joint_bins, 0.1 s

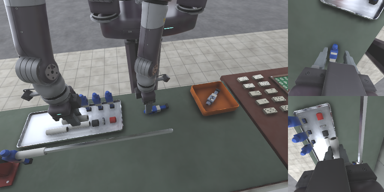R joints 20 30 44 76 0 30 -110, 446 -332 952, 1 0 -100, 100 0 1, 23. L joints -40 50 32 81 -1 16 -43, 365 -65 858, 1 0 -100, -100 -10 -1, 54. Torso joints 817. Base. Camera 733 -126 1390, -62 9 -78, 16 99 -2

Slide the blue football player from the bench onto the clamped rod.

128 128 128 128 128 128 128 46 129 131 128 126 128 127 127 125 128 128 128 128
